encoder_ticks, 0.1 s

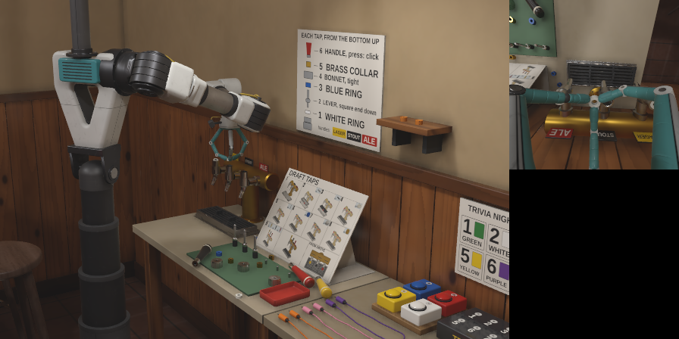R joints 62 29 -68 89 66 -98 22, 624 -134 242, -1 0 -100, 85 53 -1, 16, tips 0 -14 167, 13 7 167, -12 7 167. Torso joints 528. Base. Camera -1595 -1310 882, 87 42 -25, 43 -90 0
2758,2375,1278,3060,2799,938,2299,16,0,-14,167,13,7,167,-12,7,167,528,0,0,2048

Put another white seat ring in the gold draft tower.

2784,2324,1280,2978,2790,942,2306,1,0,-12,166,10,6,166,-10,6,166,528,0,0,2048
